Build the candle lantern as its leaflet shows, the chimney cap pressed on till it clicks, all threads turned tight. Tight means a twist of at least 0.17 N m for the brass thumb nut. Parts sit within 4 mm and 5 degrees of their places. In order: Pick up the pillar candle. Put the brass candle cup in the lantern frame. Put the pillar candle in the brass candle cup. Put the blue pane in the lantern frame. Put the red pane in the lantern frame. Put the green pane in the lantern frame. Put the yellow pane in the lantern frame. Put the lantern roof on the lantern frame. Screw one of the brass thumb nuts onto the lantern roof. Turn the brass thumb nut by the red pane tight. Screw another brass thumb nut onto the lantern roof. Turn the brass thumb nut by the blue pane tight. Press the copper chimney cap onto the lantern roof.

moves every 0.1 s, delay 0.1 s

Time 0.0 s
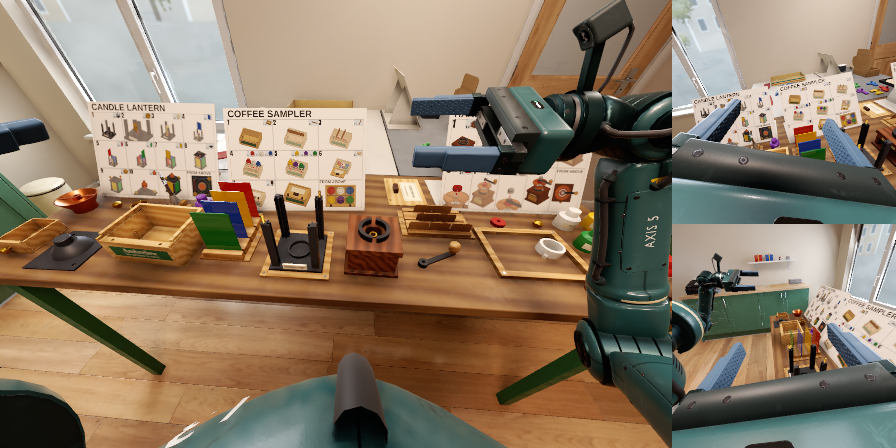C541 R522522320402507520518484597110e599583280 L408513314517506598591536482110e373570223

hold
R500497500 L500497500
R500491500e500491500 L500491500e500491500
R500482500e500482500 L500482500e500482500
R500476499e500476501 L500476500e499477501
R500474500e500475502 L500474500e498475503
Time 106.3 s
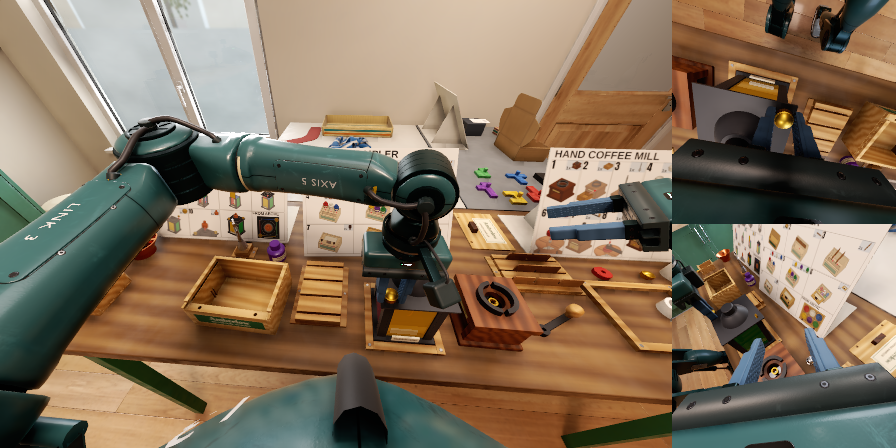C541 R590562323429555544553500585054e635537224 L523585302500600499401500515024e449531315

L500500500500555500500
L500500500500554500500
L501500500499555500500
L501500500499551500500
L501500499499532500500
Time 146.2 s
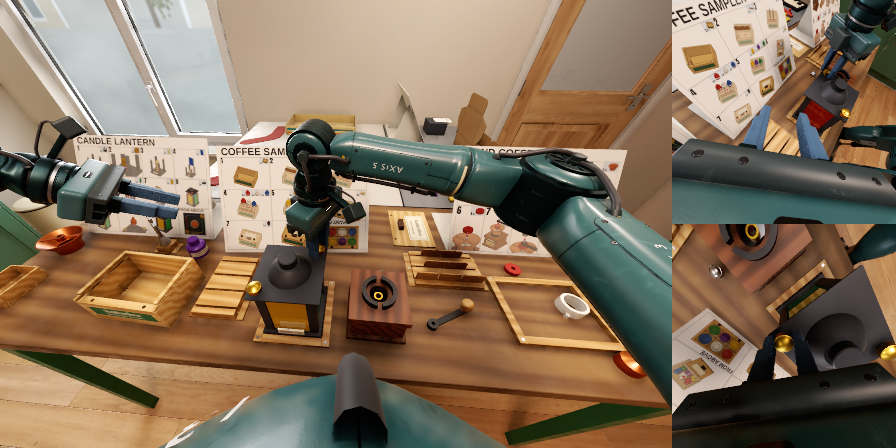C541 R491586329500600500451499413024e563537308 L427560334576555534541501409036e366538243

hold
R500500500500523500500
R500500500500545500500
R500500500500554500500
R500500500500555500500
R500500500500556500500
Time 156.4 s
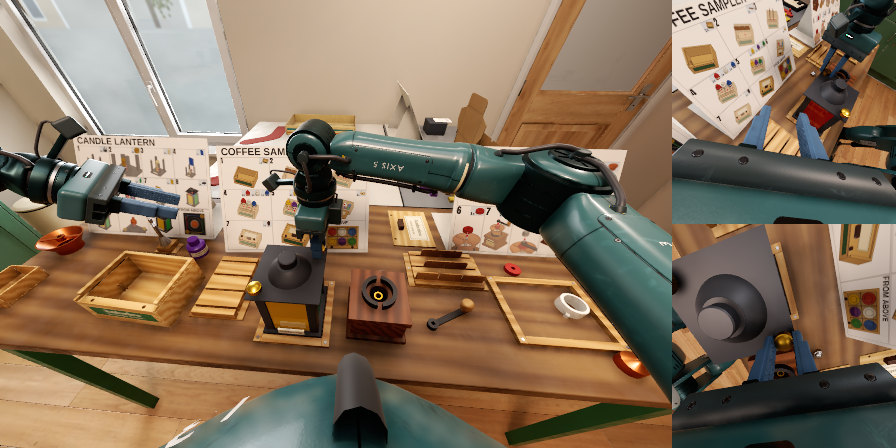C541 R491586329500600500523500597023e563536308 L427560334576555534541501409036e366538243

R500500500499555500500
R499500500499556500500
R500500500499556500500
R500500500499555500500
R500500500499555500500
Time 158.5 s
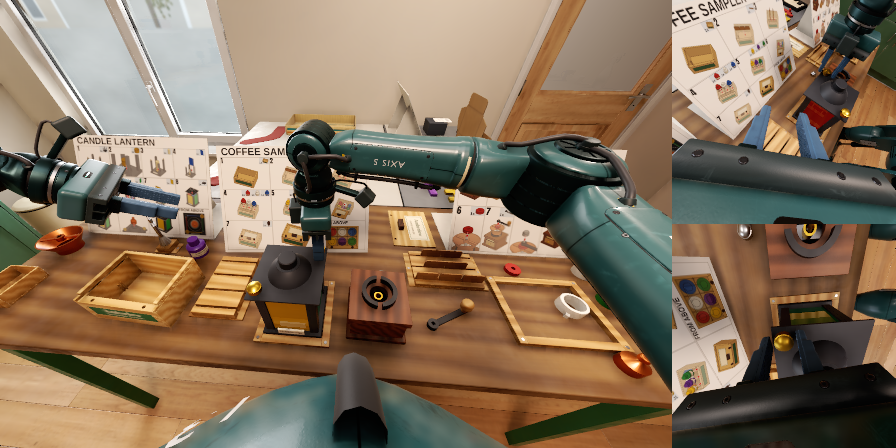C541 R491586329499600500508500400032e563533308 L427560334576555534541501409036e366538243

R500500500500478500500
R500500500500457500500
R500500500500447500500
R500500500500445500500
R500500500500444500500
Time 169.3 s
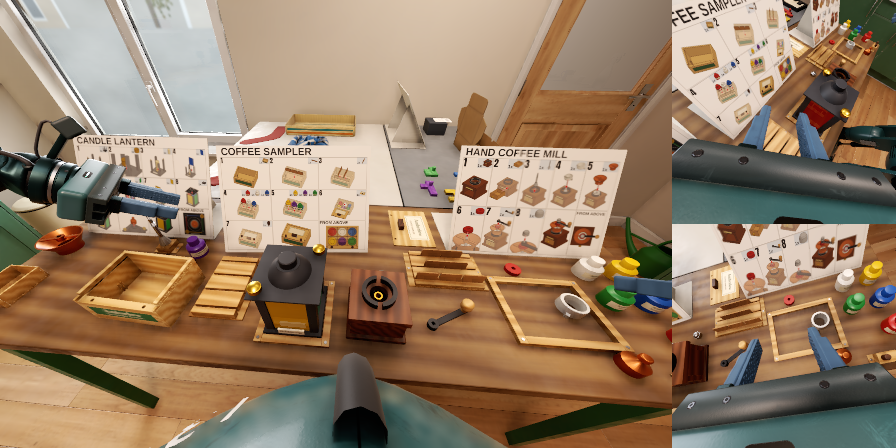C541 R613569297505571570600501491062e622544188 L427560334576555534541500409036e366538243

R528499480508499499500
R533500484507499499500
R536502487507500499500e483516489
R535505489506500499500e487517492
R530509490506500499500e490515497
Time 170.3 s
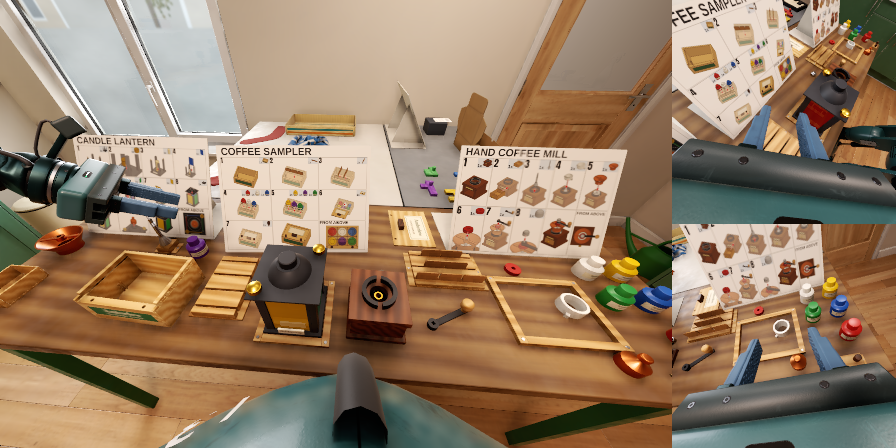C541 R642578284505554584600501493062e604560172 L427560334576555534541501409036e366538243

R504532499e499494497
R502535500500500500500e502488497
R500536500e504487499
R500536499e506488501
R500537499e507492503
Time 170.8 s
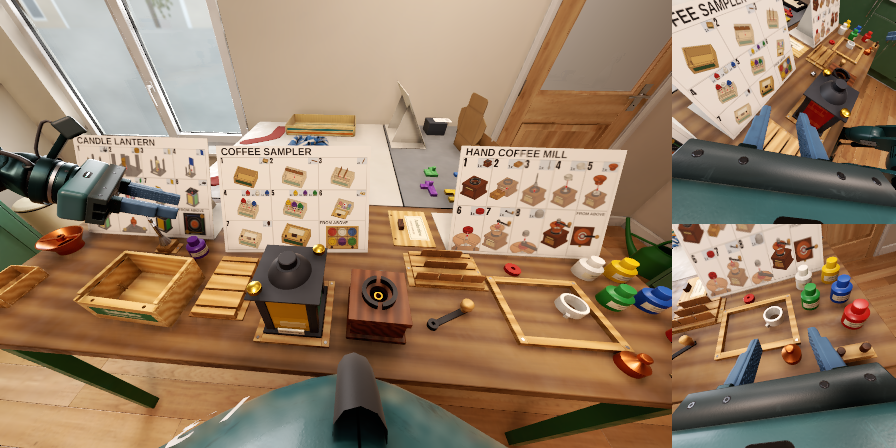C541 R643596283505553585600501493062e604559171 L427560334576555534541501409036e366538243

R500534500e507498505
R500521500e505499504
R500507500e502499501
Re500500500
hold
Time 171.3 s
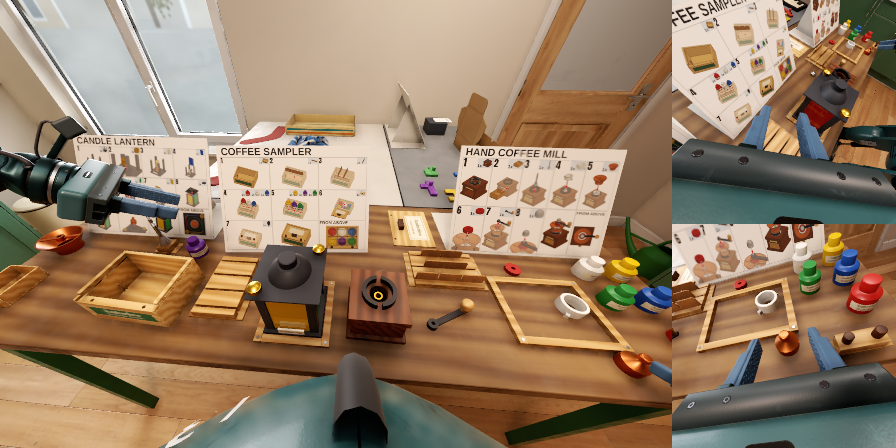C541 R643607283506553584600501493062e607557173 L427560334576555534541500409036e366538243

R500500500
R500502501
R499510506e507498505
R499519511500499499500e513499511
R500523512e512505513
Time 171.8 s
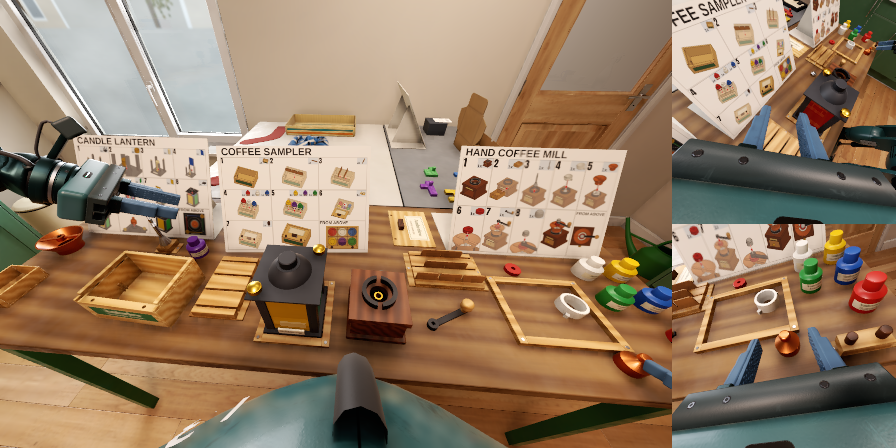C541 R643610285505553584600501493062e608557174 L427560334576555534541501409036e366538243

R500522512
R500520512
R501519510
R501512506
R500504502
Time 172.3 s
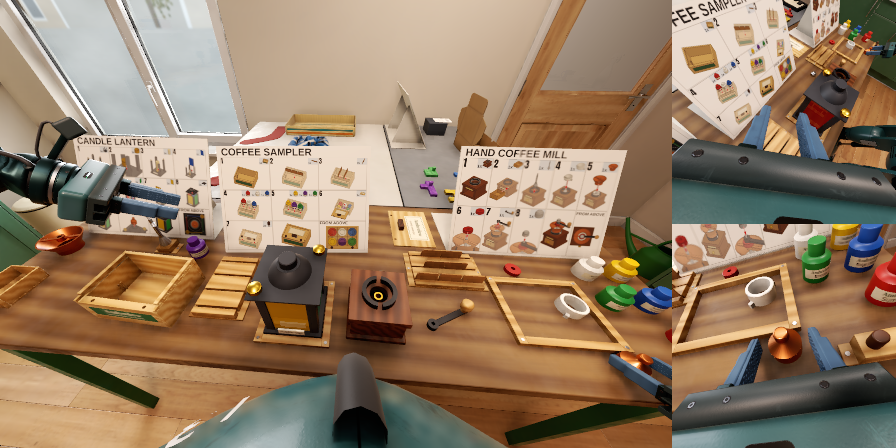C541 R643622291505553585600500494062e613562181 L427561334576555534541501409036e366538243

hold
R500500500500500500460
R500500500500500500460
R500500500500500500460
R500500500500500500460
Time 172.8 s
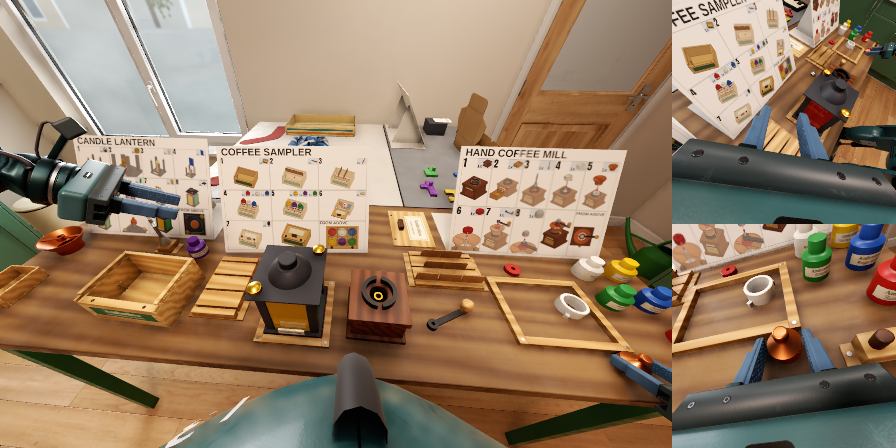C541 R643622291505553584600500494043e613562181 L427560334576555534541501409036e366538243

R500500500500500500490
R500500500500500500490
R500500500500500500490
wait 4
R500485500
R500470500
R500463500
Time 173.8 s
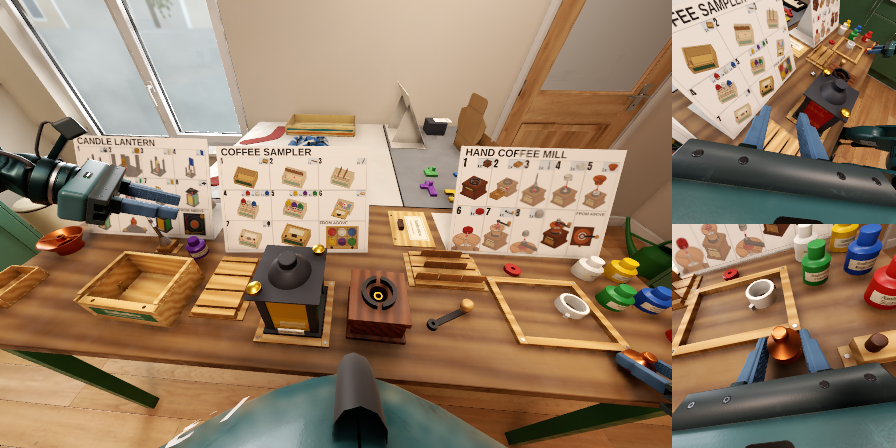C541 R643618291505553584600500494041e614560181 L427560334576555534541501409036e366538243

R500463500
R500463501
R500464501
R500464500e496482493
R500464500e495486493
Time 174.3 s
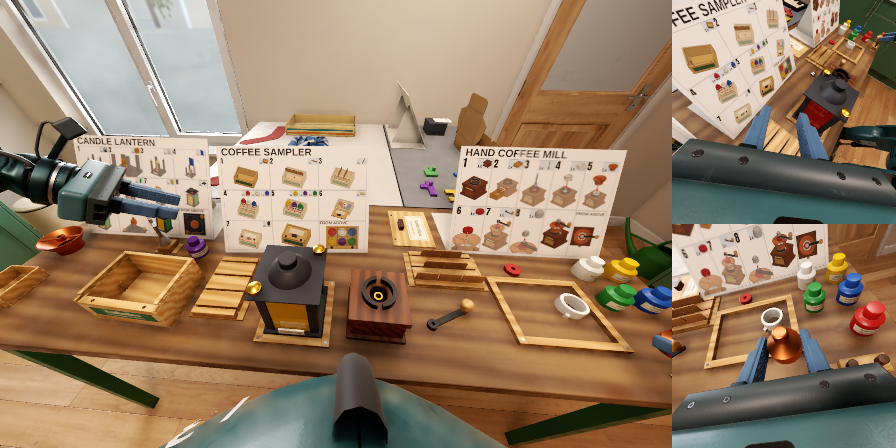C541 R643599291505554584600500494041e615545179 L427560334576555534541501409036e366538243

R500463500
R498465501
R495468501
R493470501501499500500
R489474502501498500500
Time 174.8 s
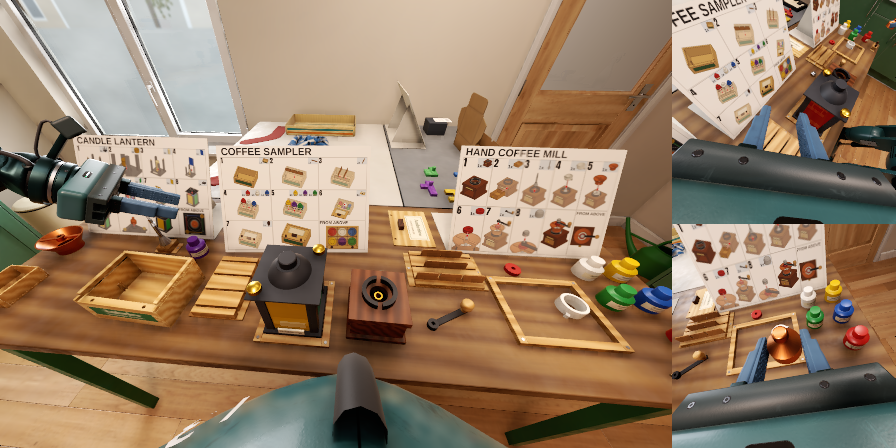C541 R642580291505554584600500494041e613536176 L427560334576555534541501409036e366538243

R485477503500497500500
R480481504500496500500
R477485505500496500500
R473489505500495500500e498497498
R469492506500494500500
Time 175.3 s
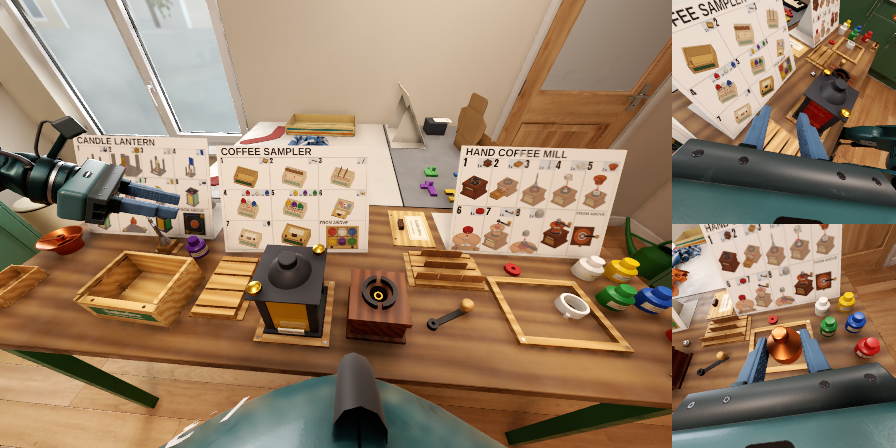C541 R632570293500554584600500500041e611531175 L427560334576555534541501409036e366538243

R465495507501493500500
R461498508501493500500
R460500508500493500500
R461500508500493501500
R467500510500492501500
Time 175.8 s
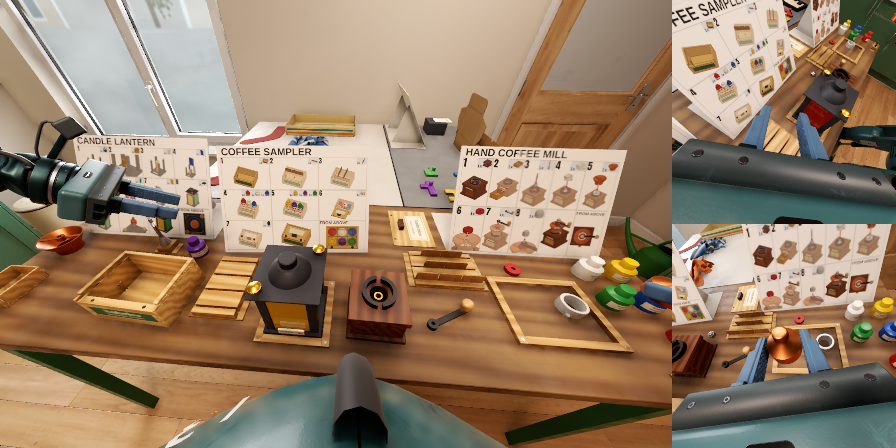C541 R612568297490553584599500512041e611527176 L427560334576555534541501409036e366538243

R472500512500492500500
R476500516500493500500e516498518
R477500518500493500500e518500522
R477500519500493500500e518497526
R478499519501493500500e517497526
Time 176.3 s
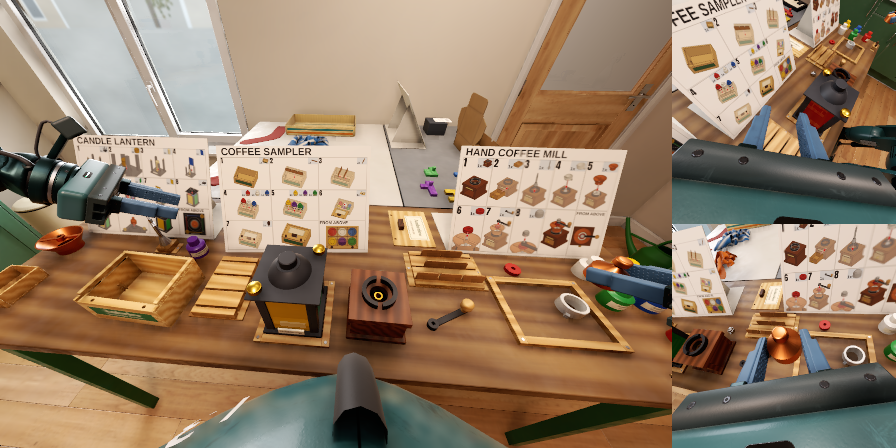C541 R598568304478553582597500525041e618524185 L427560334576555534541501409036e366538243

R485499513
hold
R499500500500500500500
hold
R498500501500499500500
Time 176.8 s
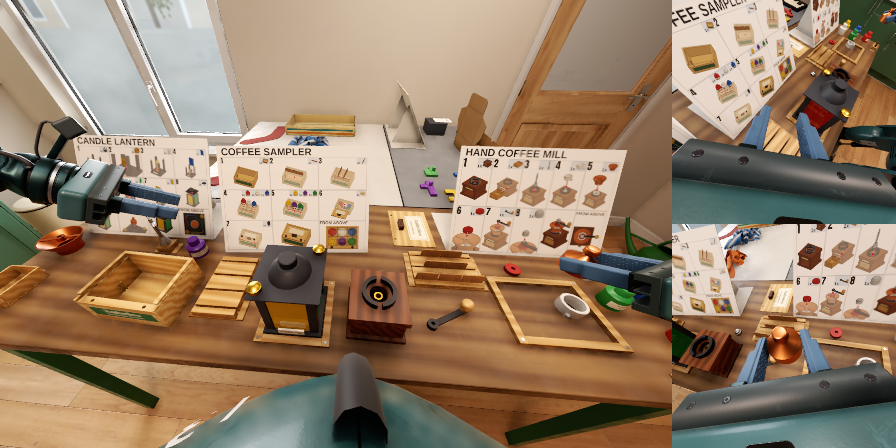C541 R593568309474553581595500530041e623523192 L427560334576555534541501409036e366538243

R487500509500497500500
R475500519500494500500
R466501524500493500500
R462500525500493500500
R457499523500493500500
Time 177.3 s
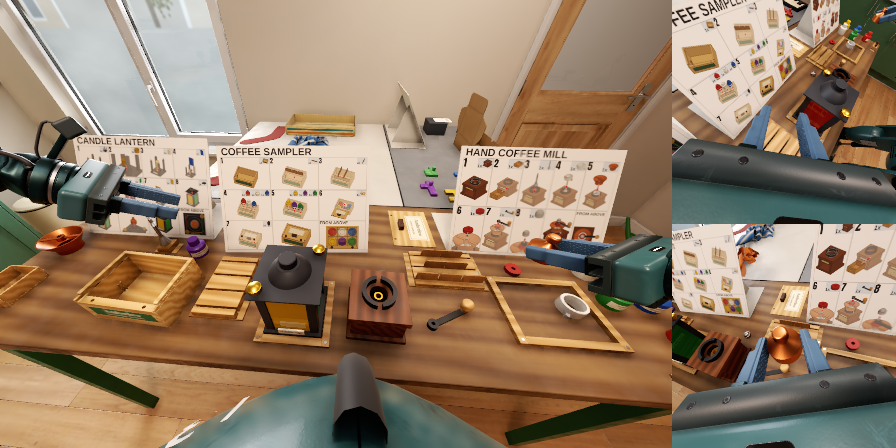C541 R582568316468553578592500538041e629525203 L427560334576555534541501409036e366538243

R454499522500493500500
R450500520500493500500
R447500517500493500500
R444499513500493501500
R443499509500493501500
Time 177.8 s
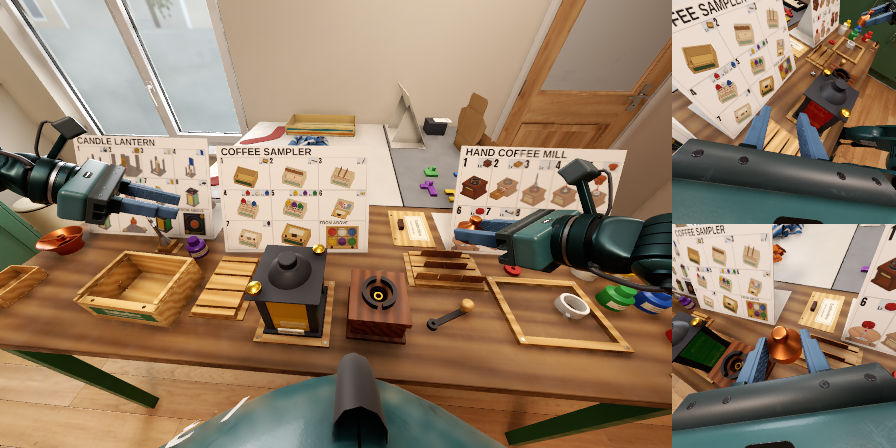C541 R555568327458553573587500550041e635541233 L427560334576555534541501409036e366538243

R443500504501493500500e485525560
R443500500501492500500e478520558
R446500495500492500500e475517552
R448500492499493500500
R452500489500493500500
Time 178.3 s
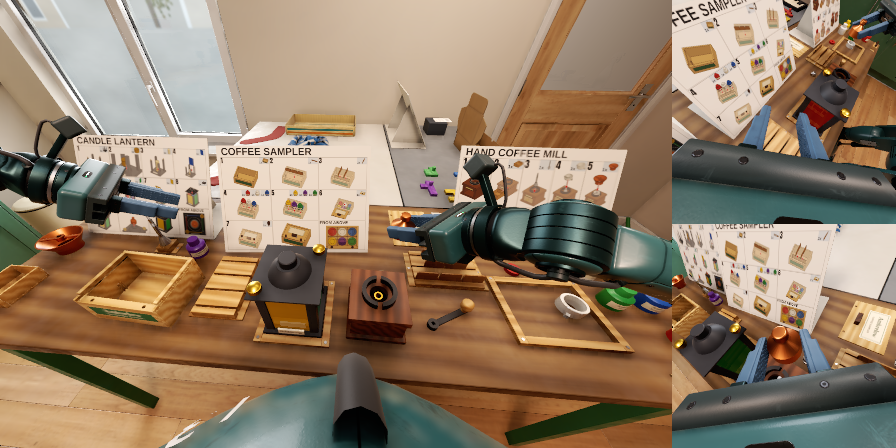C541 R526568327448553567579500561041e626554265 L427560334576555534541501409036e366538243

R454500487500492500500
R458500484500492501500
R462500483500493501500e473505527
R464500483500493500500
R467500485500493500500
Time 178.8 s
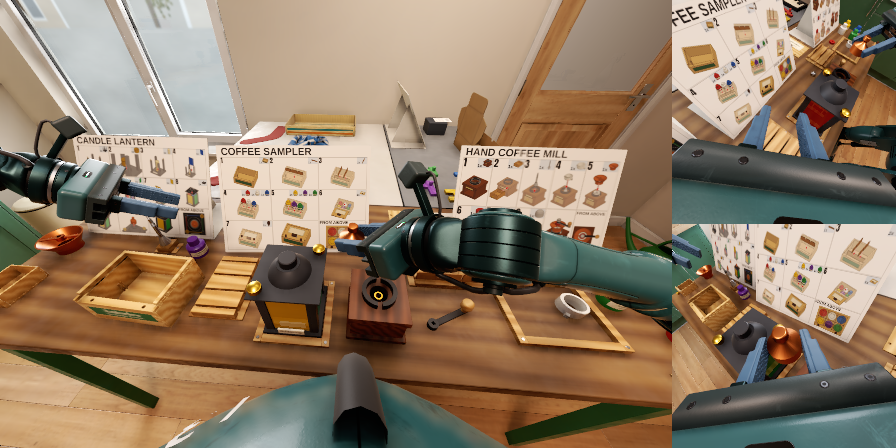C541 R503568319439553560570500571041e610560284 L427560334576555534541501409036e366538243

R466500491500492500500
R464500497500492500500
R462499502500493500500
R463501505500493500500e470498517
R469507505500494500500
